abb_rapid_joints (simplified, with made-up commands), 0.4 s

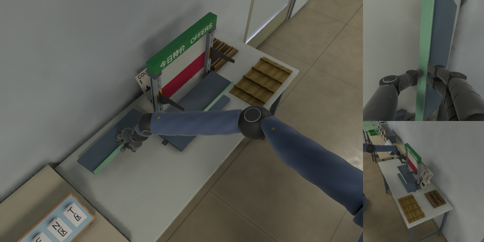R joints 81 -4 -111 48 -41 -10 119, 1063 219 81, 49 22 -85, 77 35 53, 2, tips 0 -11 175, 15 14 179, -15 13 179. Torso joints 836. Base. Camera 217 351 1399, 51 -28 -81, -48 -87 -1
MoveAbsJ [81.0,-4.0,-110.8,47.6,-40.8,-10.0,118.9], v10, fine, tool0;
g_MoveTo 2.1;
Set_thumb [0.0,-11.2,175.2];
Set_index [15.2,13.7,179.1];
Set_middle [-15.2,13.0,179.0];
Set_torso [836.2];
Set_base [0.0,0.0,0.0];

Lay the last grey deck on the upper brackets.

MoveAbsJ [85.2,-2.7,-109.1,55.4,-43.3,-13.2,123.1], v200, fine, tool0;
g_MoveTo 0.0;
Set_thumb [0.0,8.9,165.2];
Set_index [15.2,-7.2,168.3];
Set_middle [-15.2,-8.0,169.0];
Set_torso [835.1];
